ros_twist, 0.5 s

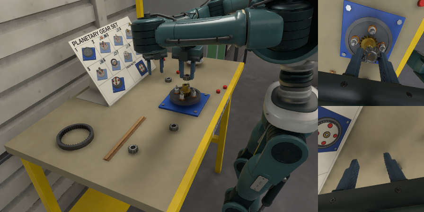R 571 -142 44, 1 0 -100, -71 -70 0, 50. L 356 -1 124, -1 1 -100, -100 -2 1, 32. Base. Camera 58 828 563, 39 -74 -55, -90 -44 -4

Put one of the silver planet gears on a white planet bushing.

right_twist: {linear: {x: 0.000, y: 0.000, z: 0.000}, angular: {x: 0.00, y: 0.00, z: 0.00}}
right_gripper: {position: 0.050}
left_twist: {linear: {x: 0.008, y: -0.053, z: -0.053}, angular: {x: 0.00, y: -0.01, z: -0.04}}
left_gripper: {position: 0.022}
cmd_vel: {linear: {x: 0.000, y: 0.000}, angular: {z: 0.000}}
